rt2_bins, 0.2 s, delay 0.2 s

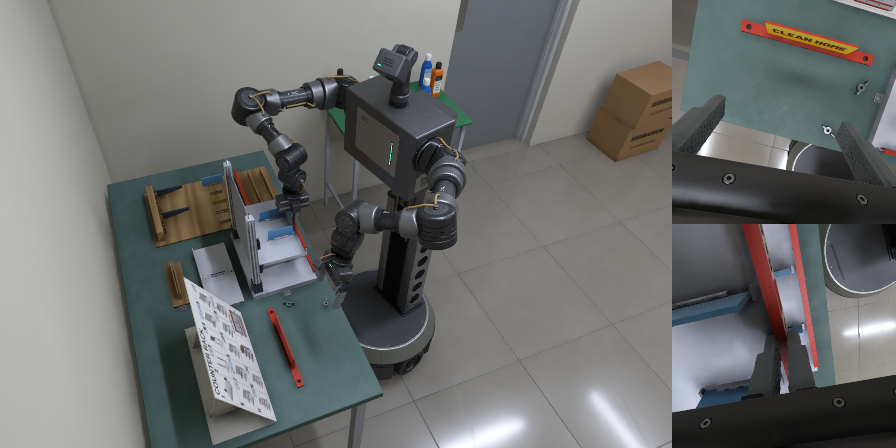R 420 -93 1026, 3 0 -100, -97 26 -3, 9. L 544 290 1108, 31 0 -95, -22 -97 -7, 110. Base. Camera 1158 1082 2428, -44 -55 -72, -80 60 3

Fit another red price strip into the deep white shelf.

0 128 128 127 128 128 128 255 128 128 128 128 128 128 0 128 128 128
